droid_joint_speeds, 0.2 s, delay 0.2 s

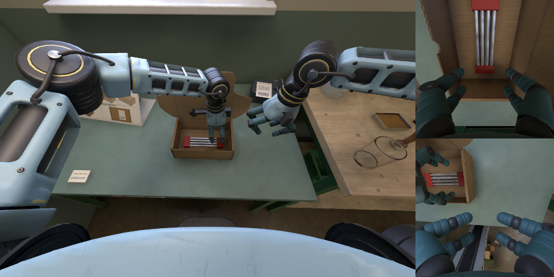R joints 122 58 -117 123 -73 74 -28, 396 -175 202, 0 14 -99, -5 -99 -14, 33, tips 19 -25 109, 19 25 109, -19 25 109, -19 -25 110. L joints 100 6 -114 81 -74 65 68, 468 -39 99, 0 -8 -100, 100 -4 0, 69, tips 19 43 131, 19 -42 131, -19 -42 131, -19 43 131. Torso joints 697. Base. Head 0 57. Camera 124 -1 583, 54 0 -84, 0 -100 0

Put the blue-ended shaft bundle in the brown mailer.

[0.00, 0.01, 0.00, 0.01, 0.00, 0.00, 0.00, 0.70, 0.000, 0.000, 0.000, 0.000, 0.000, 0.000, 0.000, 0.000, 0.000, 0.000, 0.000, 0.000, 0.01, 0.00, 0.00, 0.01, 0.00, 0.00, 0.01, 0.39, 0.000, 0.000, 0.000, 0.000, 0.000, 0.000, 0.000, 0.000, 0.000, 0.000, 0.000, 0.000, 0.000, 0.000, 0.000, 0.00, 0.00, 0.00]
